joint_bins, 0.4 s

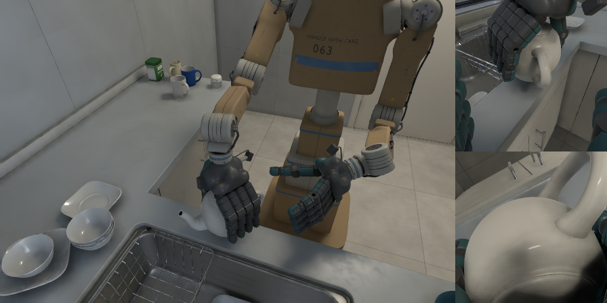R joints 62 12 38 -161 87 123, 751 -199 80, 19 9 -98, 43 89 16, 141, tips 0 -87 183, 43 79 184, 14 80 184, -14 79 184, -43 79 184. L joints 24 -2 84 58 -60 32, 654 -42 120, 50 -81 -30, -85 -53 1, 156, tips 0 97 180, 43 -93 183, 14 -93 183, -14 -93 183, -43 -93 183. Torso joints 564. Camera 1226 23 738, -71 -30 -63, -37 93 -4

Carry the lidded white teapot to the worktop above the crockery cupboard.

128 128 129 128 129 128 204 128 127 127 128 128 128 128 128 128 128 128 128 128 128 128 128 128 128 128 128 128 254 128 128 128 128 128 128 128 128 128 128 128 128 128 128 128 128
